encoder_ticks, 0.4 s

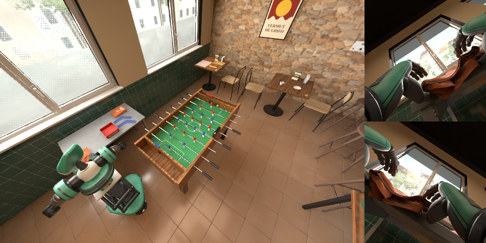R joints 49 40 -95 106 -93 -85 115, 486 -50 18, 99 14 -9, 8 10 99, 39, tips 16 23 123, 21 73 125, 4 80 125, -12 78 122, -28 79 109. L joints 40 52 -82 109 -101 -72 129, 490 94 19, 95 -27 -12, -9 10 -99, 50, tips 15 -13 125, 21 -77 125, 4 -80 126, -12 -78 122, -28 -81 110. Torso joints 154. Base. Camera -973 -214 1436, 42 -52 -74, -81 -58 -6
2609,2505,970,3251,994,1085,3356,39,16,23,123,21,73,125,4,80,125,-12,78,122,-28,79,109,2507,2635,1112,3292,896,1229,3519,50,15,-13,125,21,-77,125,4,-80,126,-12,-78,122,-28,-81,110,154,0,0,2048

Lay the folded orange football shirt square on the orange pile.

2616,2514,958,3278,1009,1081,3340,50,14,14,124,21,79,125,4,79,126,-12,80,122,-28,81,109,2500,2650,1113,3318,904,1233,3506,50,15,-15,125,21,-79,125,4,-79,125,-13,-80,122,-28,-82,110,154,0,0,2048
